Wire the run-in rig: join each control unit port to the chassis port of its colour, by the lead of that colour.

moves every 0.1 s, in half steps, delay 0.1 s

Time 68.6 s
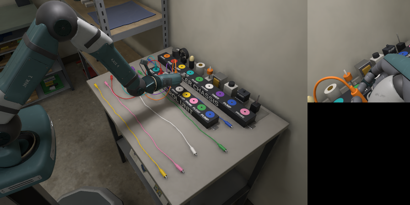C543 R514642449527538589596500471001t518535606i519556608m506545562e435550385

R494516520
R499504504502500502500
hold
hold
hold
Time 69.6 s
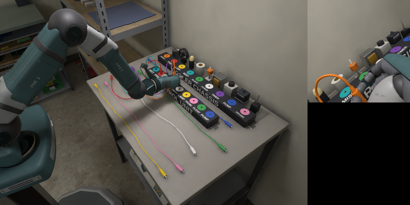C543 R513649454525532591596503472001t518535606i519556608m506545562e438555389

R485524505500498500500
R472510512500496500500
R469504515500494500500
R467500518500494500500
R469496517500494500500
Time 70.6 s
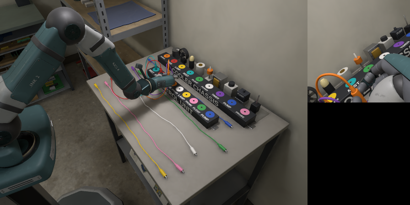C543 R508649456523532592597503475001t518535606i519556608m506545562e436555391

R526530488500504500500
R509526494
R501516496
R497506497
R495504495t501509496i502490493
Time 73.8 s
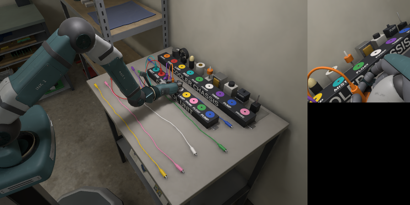C543 R511657454525532591596501473000t520537604i519557608m506545562e441562392

hold
Rt500514492i503485490
R495514497t500505498i501494497
R498504498t500499500i500501500
R500504500t500496502i500503500
R500504500t500495502i499504500
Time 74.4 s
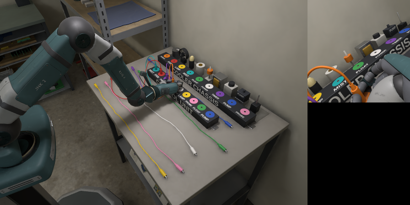C543 R511657453525533591596502473001t520536605i519558608m506545562e440562391

Rt499492501i499507499m500498504
Rt498494500i499506499m500496507
Rt498497500i499503500m500499508
R500502498m500500508
R494490483500502502500m500501508
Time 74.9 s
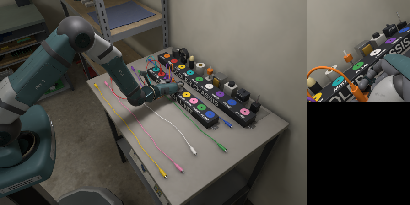C543 R511657453525533591596503473011t519528606i518566607m506542566e440561391

R490474465500504500500m500503510
R489448449493504497500m500502506
R493434442485504495500m500501500
R499440441474502494500
R504458444467498491500
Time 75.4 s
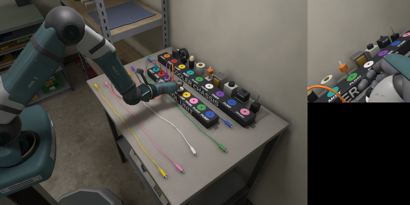C543 R509647444528537589595500470012t518528606i517566608m506544578e436551385

R509470447463496490500m500499498
R511476448461496492500
R510478446461496492500m500500499
R510480446462494494500
R510484446462494494500
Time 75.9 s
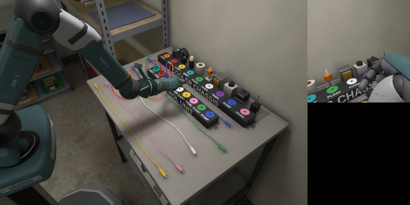C543 R511640429530561573596483476011t518528606i517565608m506543574e429539374

R510488446462492494500
R510490444462492496500
R510492444462492496500
R512494442463490498500
R512498444463490498500
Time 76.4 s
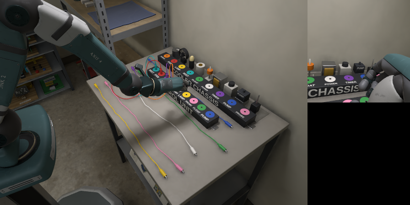C543 R514637414528581551596473490011t518528606i517565608m506544574e424533366

R512498444463488498500
R512498442463488500500
R513498442463488500500
R513498442464486502500
R512500442464486502500
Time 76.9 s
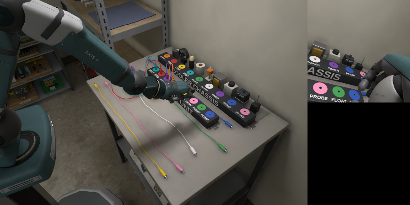C543 R516637398525594524595472510011t518528606i517565608m506544574e422530361

R511502440466484502500
R512508436466484504500
R514516433464484506500
R516530427466484506500
R517544422466484506500
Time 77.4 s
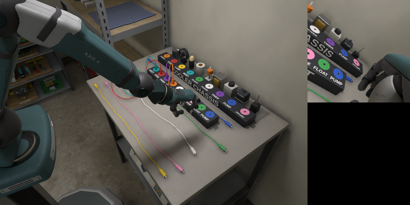C543 R519639382521598497593481531011t518528606i517565608m506544574e422530357

R515564423471488507500
R512572428477492505500
R509566441482494504500
R508548455488496503500
R504526474
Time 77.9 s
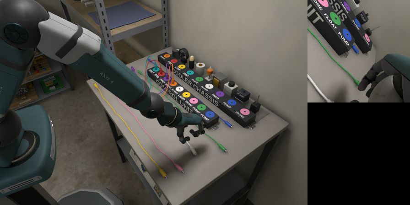C543 R523654363517596476590494544011t518528606i517565608m506544574e433537354

R502510489498500500500
hold
hold
R501516504
R500534508500498500500
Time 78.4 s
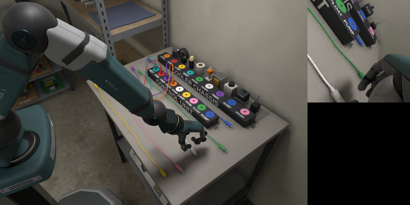C543 R523658360517595474589496544011t518528606i517565608m506544574e435539353

R500546508
R499546506
R499536504
R500524502
R500512500
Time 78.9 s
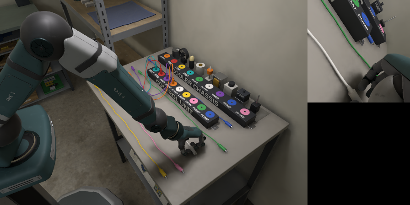C543 R523668361517595474589496545011t518528606i517565608m506544574e441544354

hold
R500504500t500505500i501495500
hold
hold
Ri500495500
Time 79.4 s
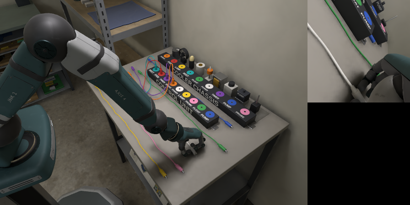C543 R523669362517595474589496545007t517531606i518562608m506544574e442545354

hold
Rt500501501i500496501
Rt500499500i500500501
Rt501506497i501494497m500500498
Rt502514492i503487491m500500497
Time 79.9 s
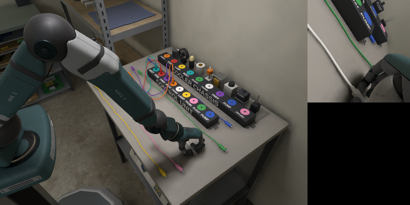C543 R523669362517595474589496545003t517533606i518558608m506544574e442545354

Rt503519489i504482488m500500497
Rm500500497
Rt502519490i504482489m500500497
Rt502518490m500500497
Rm500500497
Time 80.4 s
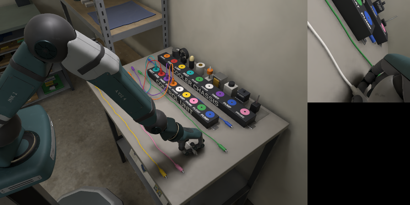C543 R523669362517595474589496545000t518536605i519557607m506544570e442545354

Rm500500497
R498500500
R497486505502500500500i504481488m500500497
R498468511504502499500
R498450517514510497500t502515492i504484490m500500497
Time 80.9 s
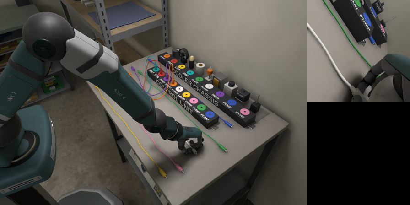C543 R523668362517595475589496545000t518536605i519557607m506544566e441545354

R497444523521518495500t501511494i502488492m500500497
R498442527527524492500t501507497i502491495m500501498
R500442529531524491500
R499446531531524493500m500501500
R498450537531522493500
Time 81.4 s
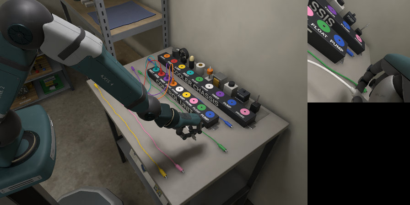C543 R523653369520598493595482526000t517535606i520556608m506545562e433537355

R498456544533520493500
R496462546533518493500
R497470552536518494500
R496478556536516494500
R498484562536514496500t502509496i501490494
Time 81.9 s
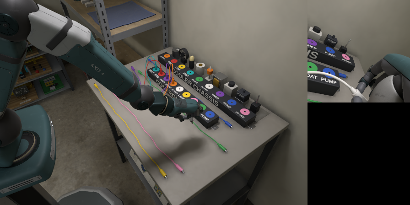C543 R522643380526595515596473505000t517535606i519556608m506545562e427533357

R497490566538512496500i501491494
R495494571538510496500
R494498573538510497500t502511494i503489492
R494500573539508499500t501508496i502492495
R496500573539508499500t501510495i502490493
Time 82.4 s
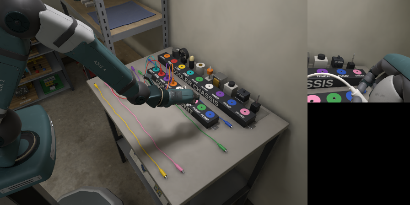C543 R522640398532584543595472485000t518535606i519556608m506545562e428534362

R495500571539506501500t501508496i502492495
R495500571539506501500t501510495i502490493
R495502571539506501500t501508496i502492495
R497502570540504503500t501509496i502491494
R495502571540504505500
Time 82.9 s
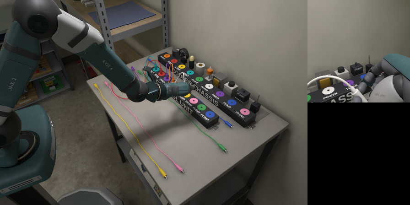C543 R521640419535563570594482469001t518535606i519556607m507545562e432539370

R496504573540502505500t501508497
R496514575538500506500
R496526575536500506500t501509496
R496536564530498506500
R497540550522498505500t501508496i502491495
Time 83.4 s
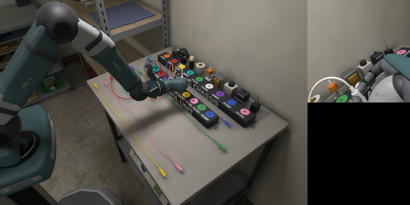C543 R520642439533538586594499465001t518535606i519556607m507545562e437548379

R498528527
hold
hold
hold
hold
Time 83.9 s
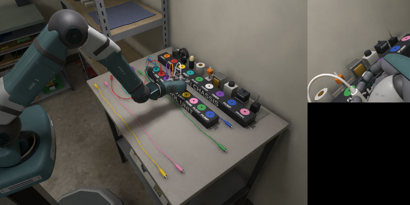C543 R519647444532533589594503466001t518535606i520556608m507545562e440554384

R500514500
R498526500
R498530500
R500526498
R500518498
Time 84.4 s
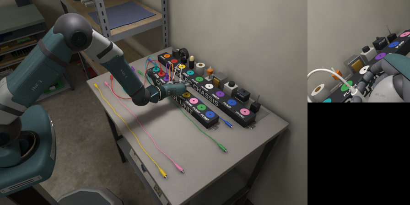C543 R519652444531533589594503466001t518535606i520556608m507545562e441557385

R500512498
R496506499
R493504497
R491504496t502510495i501489493
R493504495t502512494i501487491
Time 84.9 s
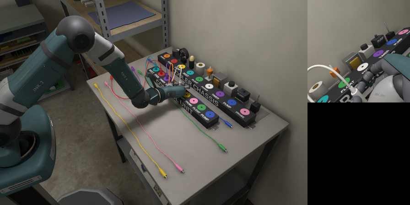C543 R518654444531533589594503466000t518535606i520556608m507545562e442559386

R497504497t502510496i501489493
R499506496t502512494i501487491
R499508496t502514493i501486490
R498508498t503516491i502484488
Rt503518490i503482487
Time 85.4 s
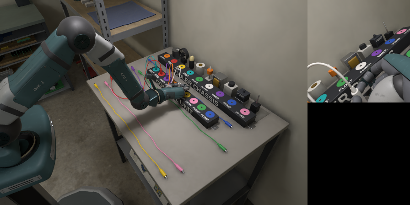C543 R518654443532533589594503466000t518535605i520557608m507545562e443559386

R496506499t503519489i504481486
hold
hold
R496508499
R493512497
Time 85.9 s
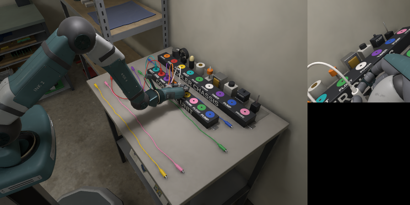C543 R518655443532532589594502466000t518536605i519557608m507545562e443560386

R491516498
R491518498
R493518497
R493520497
R493522497
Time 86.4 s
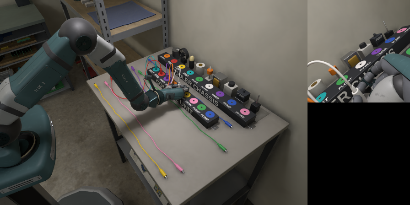C543 R517656443532532589594502466000t518537605i519557608m507545562e443561387

R493524497
hold
hold
hold
R497512497t501509495i502489494
R500502498t499500500i500499500
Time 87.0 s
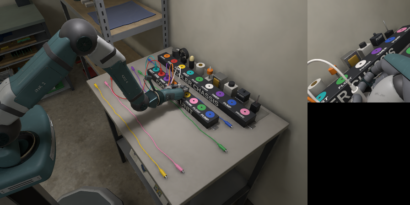C543 R517656443532532589594502466000t519537604i519558608m506545562e444561387

R500500500t500498500i500502500
Rt500495502i499504500
Rt500493502i499507499m500499503
Rt499492502i498507499m500499506
Rt499496500i499505499m500499506
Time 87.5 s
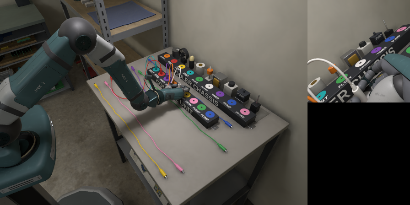C543 R517656443531533589594503466008t519531606i519564608m506544564e443561387

R499498496i499501500m500498507
R494486483500502500500i500499500m500500509
R488470466500504500500i500498500m500501509
R482448449493504497500m500501505
R481436441485502495500m500501500
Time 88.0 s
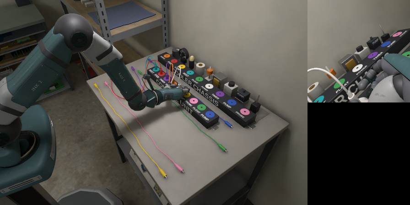C543 R516652438533533588593503464011t518529606i518566608m507543576e442557384

R482444440474500494500m500500498
R485460444465498491500
R488472445463496490500
R488476447461494492500
R488478445461494492500
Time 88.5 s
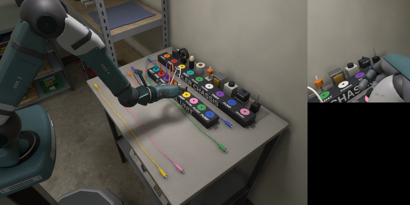C543 R512642424535551579593488466011t518529606i518565607m507544575e433542374

R488482445462494494500
R490486445462494494500
R490486445462492494500
R487488443462492496500
R487492443462492496500
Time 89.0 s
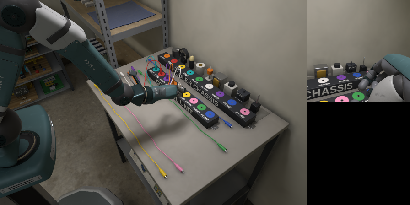C543 R509638408535575557594471480011t518529606i518565607m507544575e424533365

R489496443462492496500
R487498443463490498500
R487496443463490500500
R487496441463490500500
R489498441463488500500
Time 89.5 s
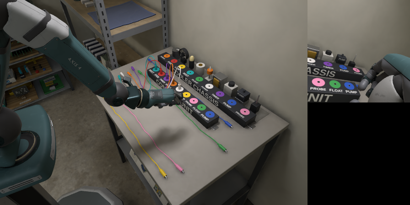C543 R505637392533589532594466499011t518529606i518565607m507544575e416527359

R489500441463488500500
R489500441464488502500
R486500440464488502500
R486500440464486504500
R488502437464486504500
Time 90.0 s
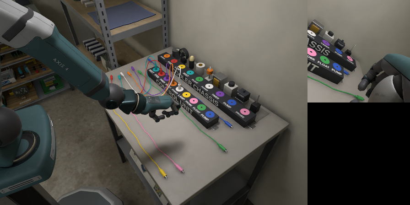C543 R501637376530595505593470520011t518529606i518565607m507544575e410524354

R487508433464486504500
R486518429464486506500
R484532422465488508500
R483548418465488508500
R483562418471492507500
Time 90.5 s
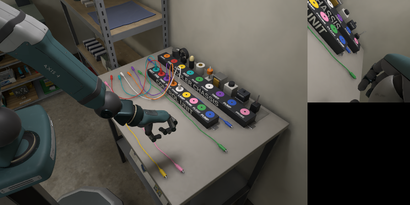C543 R497642357526594478591484539011t518529606i518565607m507544575e408524350

R485570423475496508500
R488564437481498506500
R489548451487498505500
R493526471
hold
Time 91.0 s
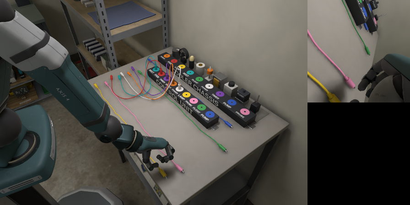C543 R494657341522590463589496545011t518529606i518565607m507544575e420529346

hold
R500500500500500500500
R500504500
R500518500
R502534500
R502544500
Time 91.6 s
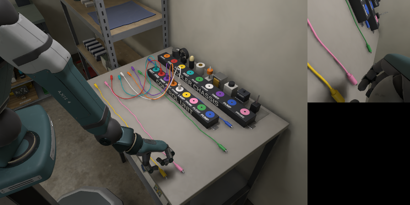C543 R494659340522590462590496544011t518529606i518565607m507544575e423530346

R500546502
R500538502
R500526500
R500512500
Rt500500501
